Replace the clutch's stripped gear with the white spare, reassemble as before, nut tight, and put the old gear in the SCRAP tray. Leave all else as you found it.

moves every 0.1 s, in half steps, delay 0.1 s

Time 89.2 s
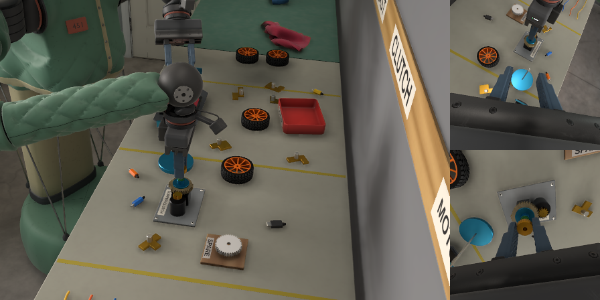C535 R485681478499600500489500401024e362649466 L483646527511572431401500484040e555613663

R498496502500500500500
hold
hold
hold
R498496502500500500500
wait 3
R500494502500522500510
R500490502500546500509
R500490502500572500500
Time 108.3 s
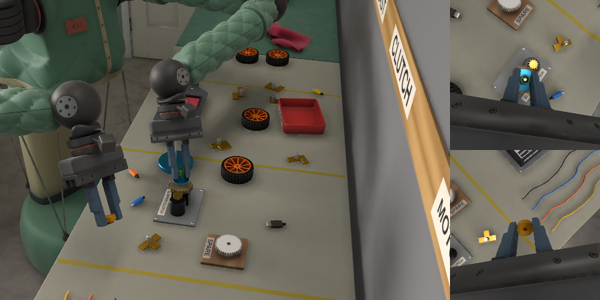C535 R457669424528584453437479425024e318645469 L486683476515584447404500473017e537629617

L503450504
L509452503
L523466504
L543478505e506496509
L564502505
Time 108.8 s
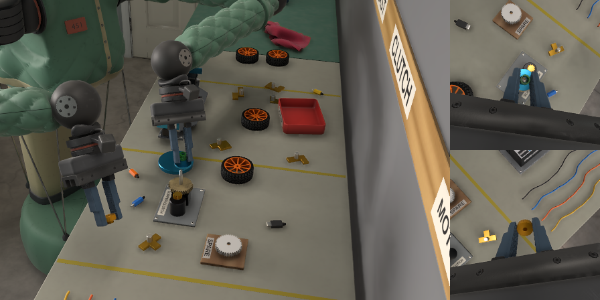C535 R457669424528584453437479425024e318645469 L488672477515584447404500473017e537624619

L572522504
L572550504
R498496502 L565566503
L555576503
L543578505
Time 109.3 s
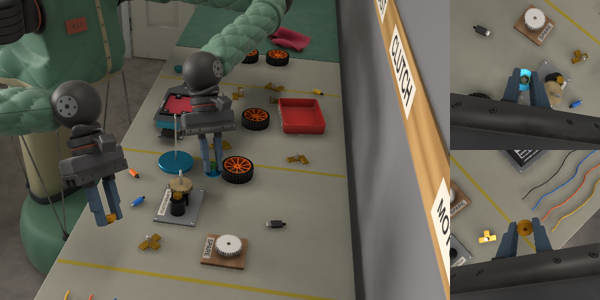C535 R457669424528584453437479425024e318645469 L505681477515584447404500473017e542630625

L529572505
L517564503
L507542503
L501528504
L500512502
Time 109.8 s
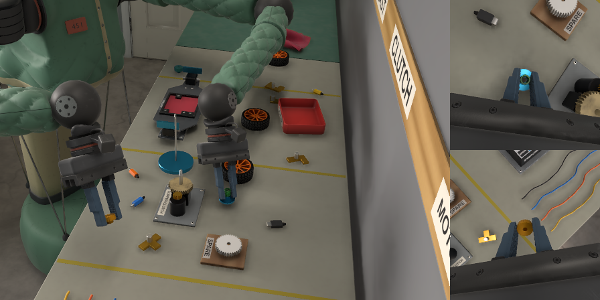C535 R457669424528584453437479425024e318645469 L513699477515584447404500473017e544641627

L498506502
hold
hold
hold
L500496502500500500512
Le494502489
